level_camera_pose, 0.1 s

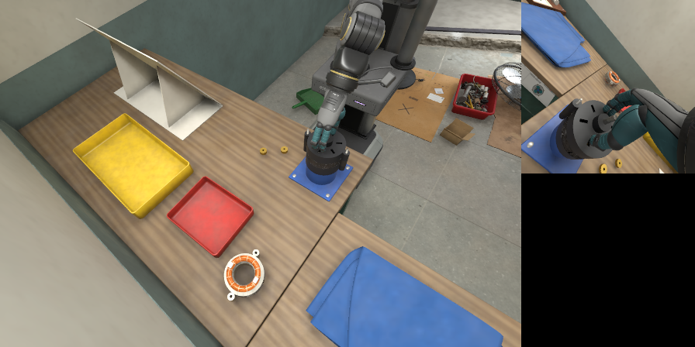R 108 470 385, 0 100 -1, -62 0 -79, 44, tips 13 11 105, 20 67 105, 6 68 105. Base. Camera 1420, -8 84 53, 100 10 0
R527618346500600499438500421044t500500500i500500500m500500500 B500500500

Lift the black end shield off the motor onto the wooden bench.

R527618346500600499438500421035t500506500i500495500m500495500
